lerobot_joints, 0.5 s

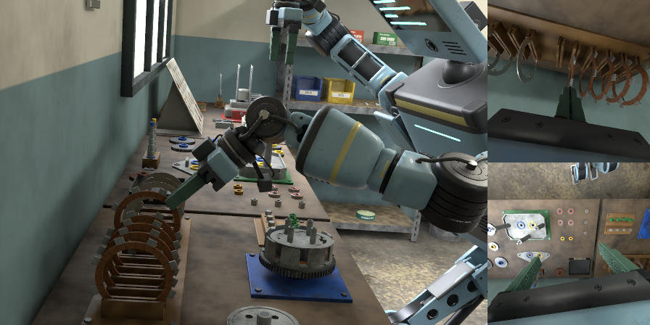R joints 169 49 -97 92 -58 115 -131, 458 -295 361, 0 0 -100, 0 100 0, 110. L joints 115 25 -66 68 53 -64 28, 790 171 140, 69 -16 -70, 23 97 0, 2. Torso joints 282. Base. Camera 946 1064 434, -28 -93 -24, -96 27 8
{"right_j1.pos": 169.3, "right_j2.pos": 48.7, "right_j3.pos": -96.7, "right_j4.pos": 91.8, "right_j5.pos": -58.3, "right_j6.pos": 115.1, "right_j7.pos": -131.4, "right_grip.pos": 100, "left_j1.pos": 114.8, "left_j2.pos": 25.1, "left_j3.pos": -65.6, "left_j4.pos": 68.0, "left_j5.pos": 53.4, "left_j6.pos": -63.9, "left_j7.pos": 27.7, "left_grip.pos": 1, "t1.pos": 282.1, "forward.pos": 0.0, "left.pos": 0.0, "turn_left.pos": 0.0}

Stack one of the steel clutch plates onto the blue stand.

{"right_j1.pos": 169.3, "right_j2.pos": 48.6, "right_j3.pos": -96.7, "right_j4.pos": 91.8, "right_j5.pos": -58.3, "right_j6.pos": 115.1, "right_j7.pos": -131.4, "right_grip.pos": 100, "left_j1.pos": 114.9, "left_j2.pos": 25.0, "left_j3.pos": -65.6, "left_j4.pos": 67.3, "left_j5.pos": 53.7, "left_j6.pos": -64.2, "left_j7.pos": 27.1, "left_grip.pos": 0, "t1.pos": 282.0, "forward.pos": 0.0, "left.pos": 0.1, "turn_left.pos": 0.0}
